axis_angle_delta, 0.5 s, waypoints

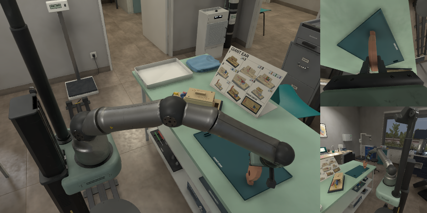R 630 -353 150, 26 43 -87, -86 51 0, 20. Base. Camera 48 -720 920, 31 71 -63, 91 -42 -2

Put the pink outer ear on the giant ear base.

position: 2.4 7.6 7.5; rotation: -0.05 -0.01 -1.00 1.9; gripper: 0.0
base: 0.0 0.0 0.0
